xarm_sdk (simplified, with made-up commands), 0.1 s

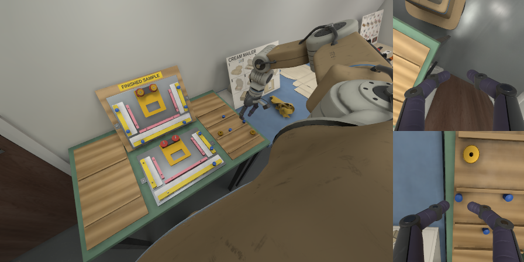R 294 -616 56, 0 0 -100, 19 98 0, 28, tips 0 -23 146, 0 22 146. L 296 297 151, 0 0 -100, -37 93 0, 26, tips 0 21 146, 0 -21 147. Base. Head -43 52. Camera 71 -53 634, 45 -42 -79, -68 -73 0
right.set_servo_cartesian([294.2, -616.0, 56.5, -179.9, 0.0, 169.3])
right.set_gripper_position(190)
right.move_thumb(0.0, -22.6, 145.7)
right.move_index(0.0, 22.2, 146.2)
left.set_servo_cartesian([296.3, 296.7, 150.6, 179.9, 0.0, -158.6])
left.set_gripper_position(174)
left.move_thumb(0.0, 21.4, 145.5)
left.move_index(0.0, -21.1, 146.5)
base.move(0.0, 0.0, 0.0)
head.move(-43.0, 52.0)

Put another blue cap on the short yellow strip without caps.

right.set_servo_cartesian([294.5, -614.2, 56.6, -179.9, -0.1, 169.4])
right.move_thumb(0.0, -23.4, 145.7)
right.move_index(0.0, 22.7, 146.2)
left.set_servo_cartesian([296.2, 296.7, 150.6, 179.9, 0.0, -158.6])
left.set_gripper_position(172)
left.move_thumb(0.0, 21.8, 145.6)
left.move_index(0.0, -21.0, 146.6)
base.move(0.0, 0.3, 0.0)
head.move(-42.8, 52.0)
